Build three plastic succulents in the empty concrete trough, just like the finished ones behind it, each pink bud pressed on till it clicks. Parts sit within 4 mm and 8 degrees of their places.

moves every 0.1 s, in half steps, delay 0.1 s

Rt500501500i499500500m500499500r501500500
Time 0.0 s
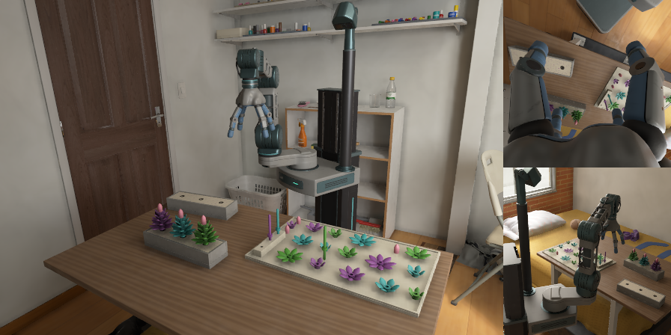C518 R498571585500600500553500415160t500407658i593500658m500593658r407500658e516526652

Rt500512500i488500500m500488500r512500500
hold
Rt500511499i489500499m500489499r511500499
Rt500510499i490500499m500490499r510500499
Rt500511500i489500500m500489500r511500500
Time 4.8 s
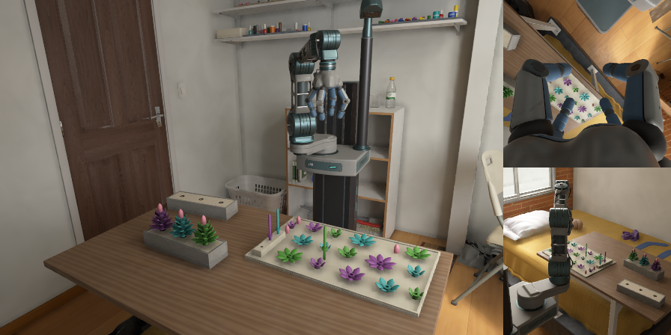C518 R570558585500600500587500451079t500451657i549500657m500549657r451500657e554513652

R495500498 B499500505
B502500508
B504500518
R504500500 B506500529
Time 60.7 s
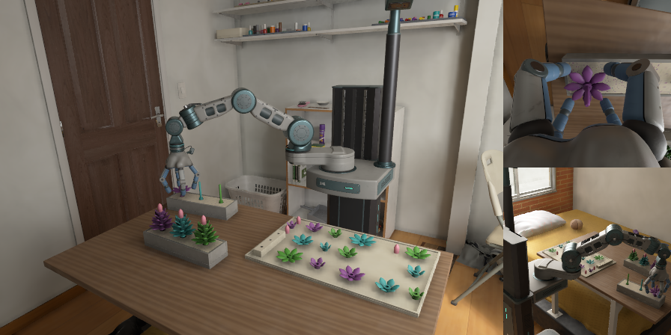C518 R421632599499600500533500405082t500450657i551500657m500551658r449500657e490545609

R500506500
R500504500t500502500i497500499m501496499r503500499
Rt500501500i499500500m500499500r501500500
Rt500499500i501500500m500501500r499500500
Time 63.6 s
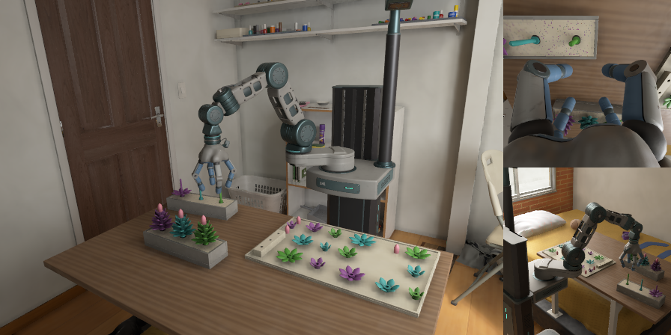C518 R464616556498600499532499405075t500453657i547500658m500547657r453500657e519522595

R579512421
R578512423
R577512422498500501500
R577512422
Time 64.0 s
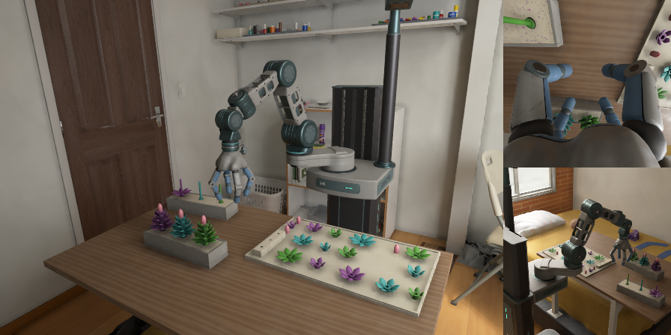C518 R481618539499600499533499406075t500453657i547500658m500547657r453500657e526520587

R578510423
R577510422497498499500
R579512421
R577512422
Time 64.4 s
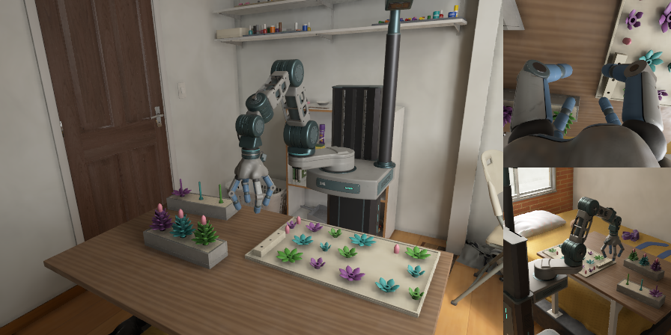C518 R498621522498600497533498406075t500453657i547500658m500547657r453500657e532519578

R577512422
R577512422
R577512422
R577512422
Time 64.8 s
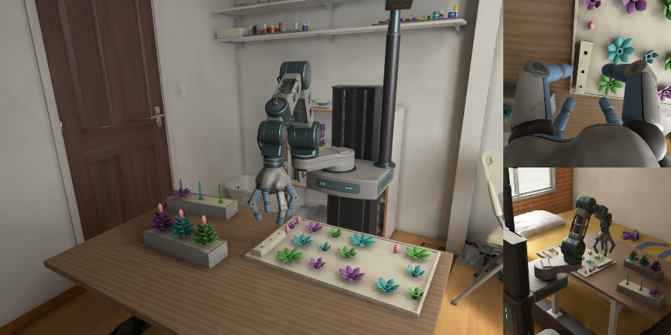C518 R515623505498600497533498406075t500453657i547500658m500547657r453500657e538521566

R578512423498498501500
R578512423
R577512422e530524444
R577512422497500499500
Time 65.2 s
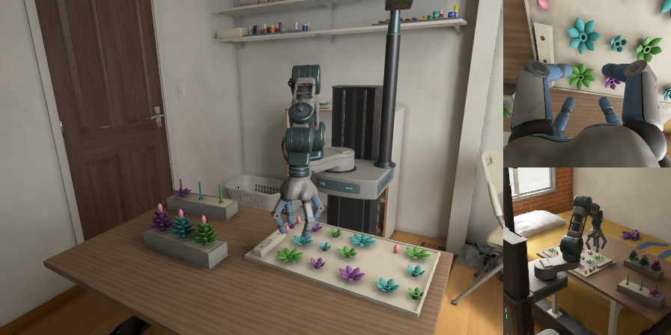C518 R532626488498600497534498406075t500453657i547500658m500547657r453500657e545524553

R576512423
R577514422
R576522423
R571528427
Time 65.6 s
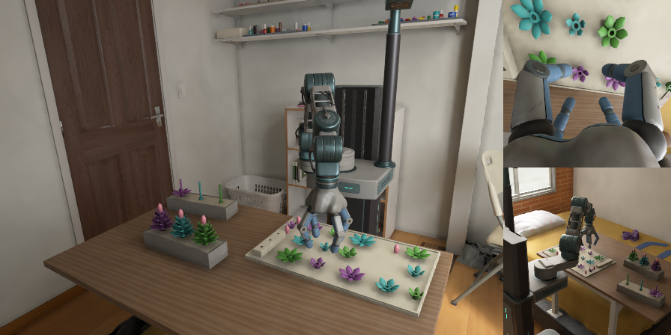C518 R549629471498600496534497406075t500453657i547500658m500547657r453500657e553530540

R560536440497500502500
R548542455
R528540473
R511532487
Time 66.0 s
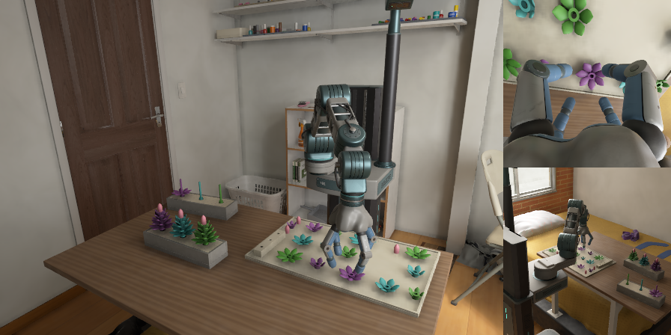C518 R561637460497600496534497406075t500453657i547500658m500547657r453500657e562539528

R502518496
hold
hold
hold
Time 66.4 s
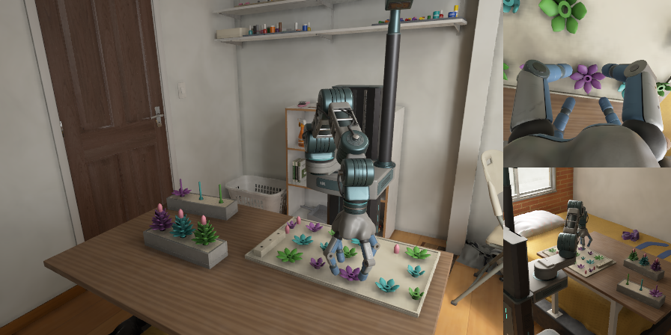C518 R562641459497600495534496406075t500453657i547500658m500547657r453500657e563541525

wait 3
R500506500499498498500
R500514500
R500520500502498499500
R500522500
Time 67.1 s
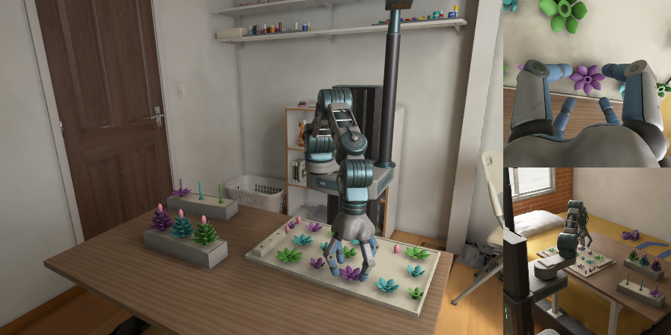C518 R562642459498600494535495406075t500453657i547500658m500547657r453500657e563542525

R500518500
R500512500
hold
hold
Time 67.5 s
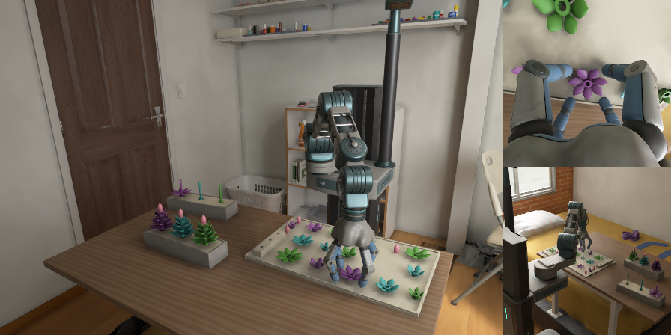C518 R562646459498600495536496407075t500453657i547500658m500547657r453500657e563544524

R500500500t500505500i495500500m500495500r505500500
hold
Ri495500500m500495500r505500500
Rt500504500i495500500m500495500r505500500
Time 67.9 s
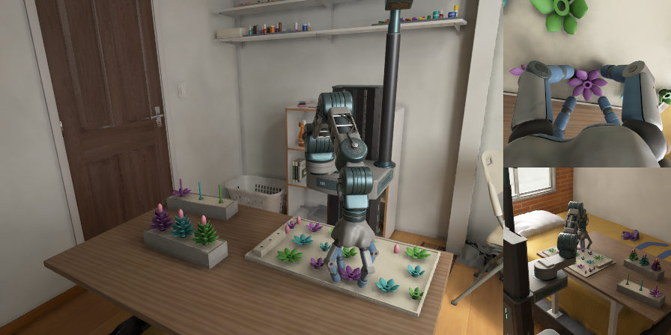C518 R562646459498600495536496407068t500457657i544500658m500543657r456500657e563544524

Rt500504500i495500500m500495500r505500500
Rt500504500i495500500m500495500r505500500
Rt500504500i495500500m500495500r505500500
Rt500499500i499500500m500495500r505500500
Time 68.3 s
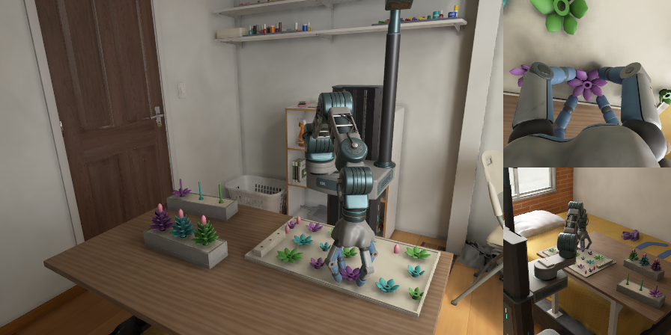C518 R562646459498600495536496407058t500461657i539500658m500538657r461500657e563544524

Rt500501500i497500499m500498500r502500500
Rm500499499r501500499
hold
hold
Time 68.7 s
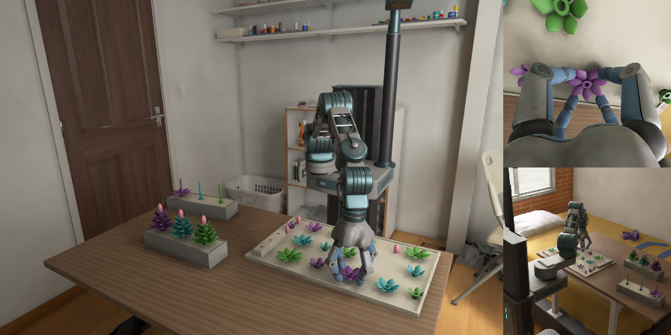C518 R562646459498600495536496407057t500461657i539500658m500537657r463500657e563544524

R500484500
R497466502
R484450516
R466446533500502500500
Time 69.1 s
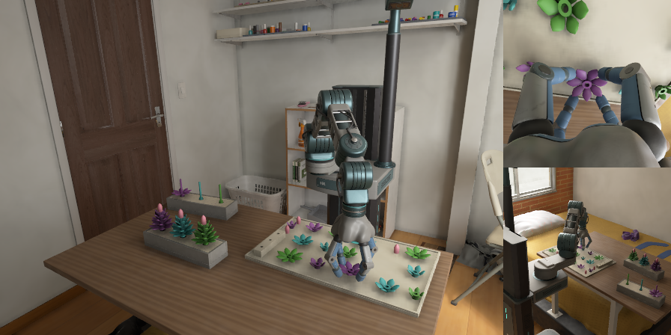C518 R562641459498600495536496407057t500461658i539500658m500537657r462500657e563542525

R444454555500504500500
R429468573500504500500
R423478578502504499500
R421484579502504499500
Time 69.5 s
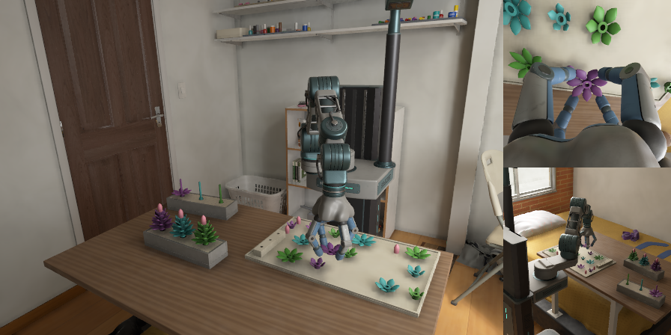C518 R549633472498600495533496406057t500461658i539500658m500537657r462500657e556533536

R420486578502504499500
R420486578502506499500
R421486579502506499500
R421486579503504501500
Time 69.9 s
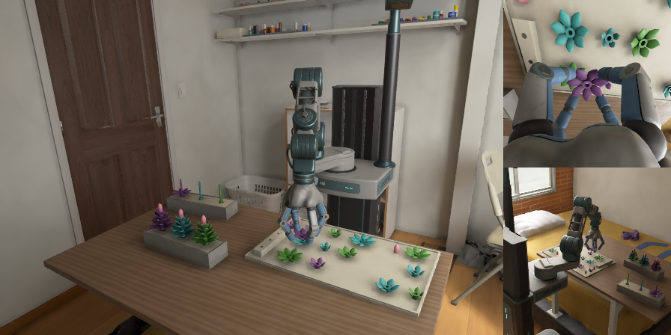C518 R532629488498600495530496405057t500461658i539500658m500537657r462500657e546526549

R420486578503504501500
R420486578502504499500e462490563
R420486578502506499500
R419486580
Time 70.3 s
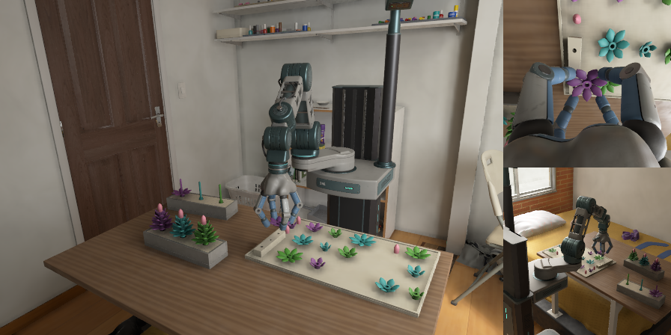C518 R514627505498600496527496404057t500461658i539500658m500537657r462500657e538522563

R420486578501504502500
R420486578503506501500
R421486579502506499500
R421486579500504500500
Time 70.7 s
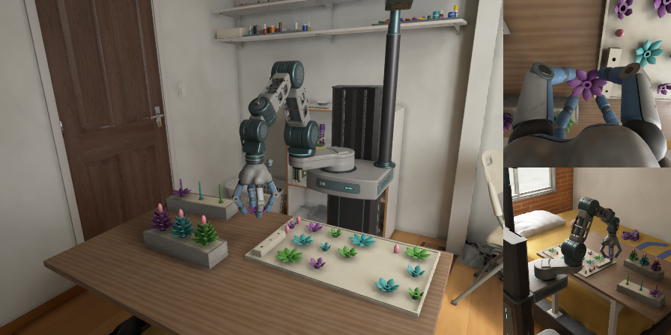C518 R497623522498600497523497403057t500461658i539500658m500537657r462500657e532520575

R420486578500504500500
R420486578503506501500
R422488577
R422486577500504500500
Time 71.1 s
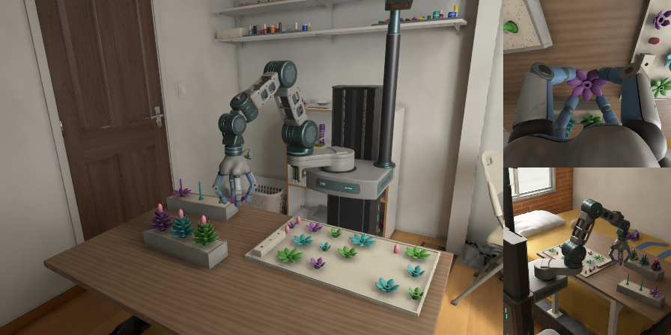C518 R479621539498600497520498402057t500461658i539500658m500537657r462500657e526520584

R421486579500506500500
R419486580
R420486578501504502500
R420486578503506501500
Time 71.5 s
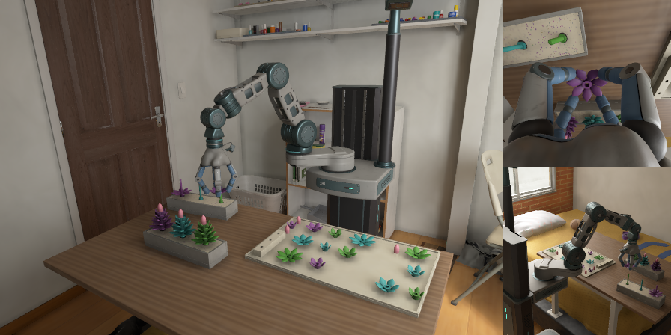C518 R462617556498600497517498401057t500461658i539500658m500537657r462500657e519521592

R420486578503506501500
R420488578501504502500
R420488578501504502500
R421486579503506501500
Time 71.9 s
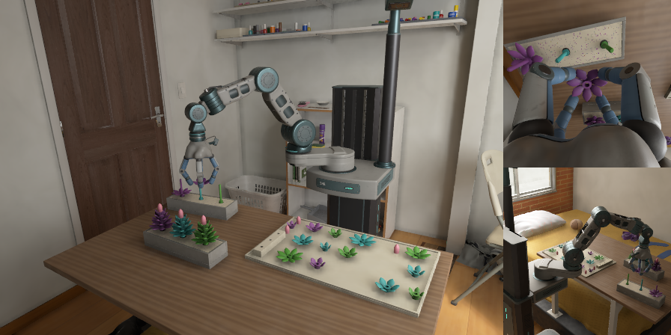C518 R444615573498600499513499401057t500461658i539500658m500537657r462500657e511525598

R422486577
R423488576501504502500
R431492569501504502500
R440500557501504502500
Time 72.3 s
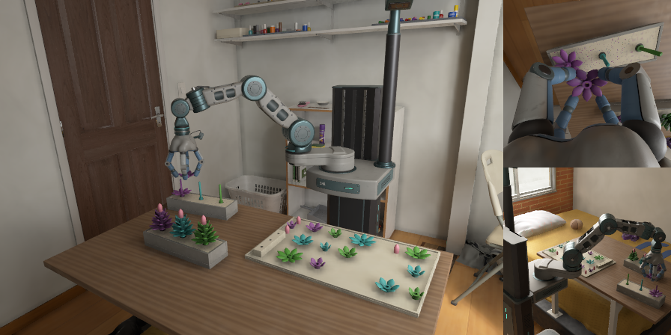C518 R428612590498600500510500401057t500461658i539500658m500537657r462500657e500533604

R459510537
R475516521501502502500
R491510508
R498504501
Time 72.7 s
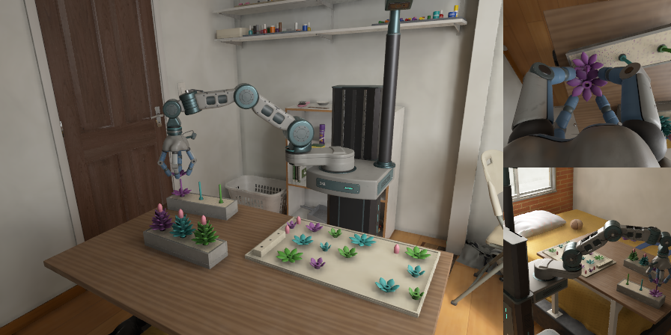C518 R420614597498600500508500400057t500461658i539500658m500537657r462500657e493540607

R500500500
hold
hold
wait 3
R502504499
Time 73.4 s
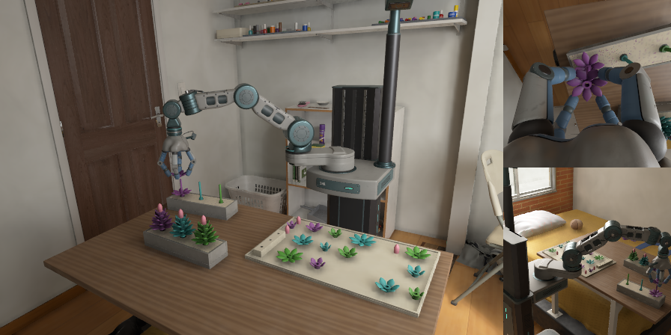C518 R420614597497600500508501400057t500461658i539500658m500537657r462500657e492541607

R504508500500498500500
R504510500
R502512499
R500512500
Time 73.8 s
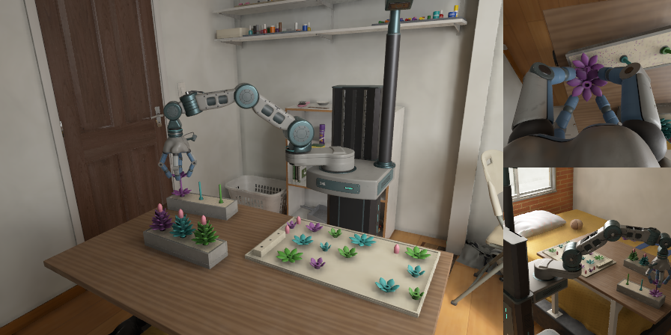C518 R420616597497600500509501400057t500461658i539500658m500537657r462500657e493540607

R500512500
R500516500499500498500
R500522500496500498500
R498532501
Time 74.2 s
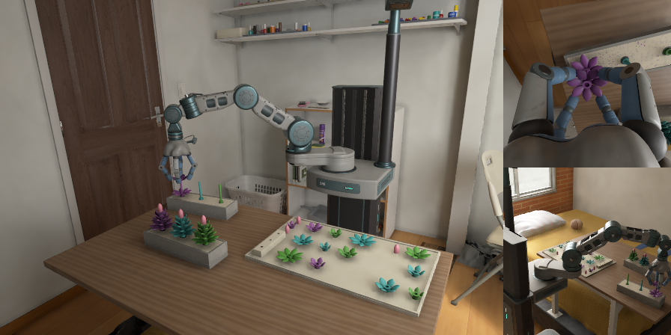C518 R420619597498600500509500400057t500461658i539500658m500537657r462500657e492541607

R499538503e492512509
R501540502e492512507
R501536502e495510503
R502528499e496508500
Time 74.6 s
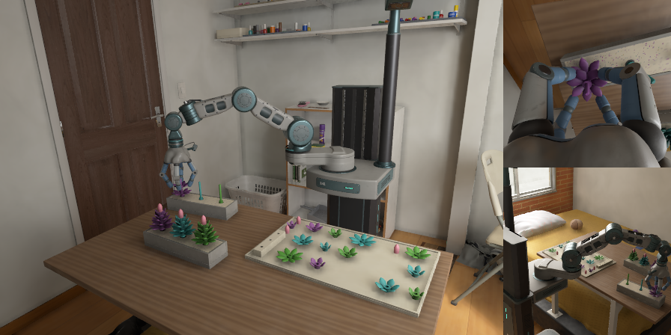C518 R420627598499600499509499400057t500461658i539500658m500537657r462500657e490544608

R501516497e497504499
R500508500
Ri498499499
Rt500501500i499500500m501500500r500499500
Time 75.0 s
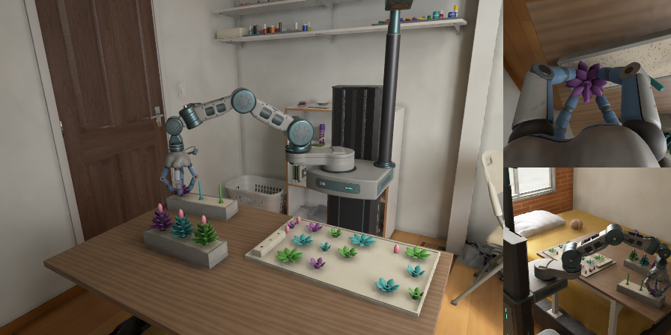C518 R420631597499600499509499400057t500461658i539500658m500537657r462500657e490545608

R500500500t500499500i501500500m500501500r499500500
Rt500496500i503500500m500504500r496500500
Rt500495500i505500500m500505500r495500500
hold
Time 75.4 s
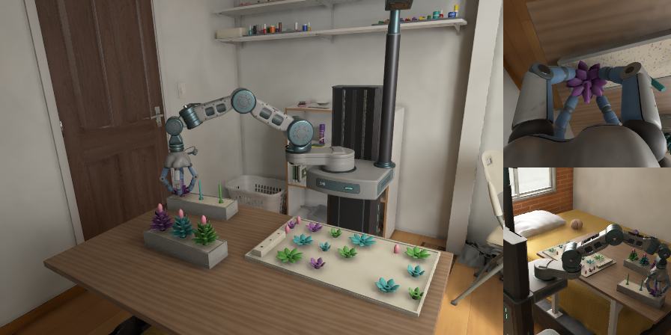C518 R420631597499600499509499400062t500459658i540500658m500539657r461500657e490545608

Rm500503500r497500500
Rm500502500r498500500
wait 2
R500484500502500499500
R503466498
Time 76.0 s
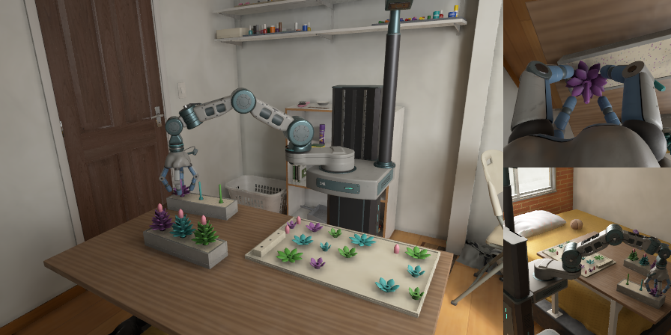C518 R420630598499600499509499400069t500456658i544500658m500543657r456500657e490545608

R514448492
R527436487t500501499i498500499
R551438473t500502499i497500499m500498500r502500500
R572448461500502500500t500501500i499500500m500501500r499500500
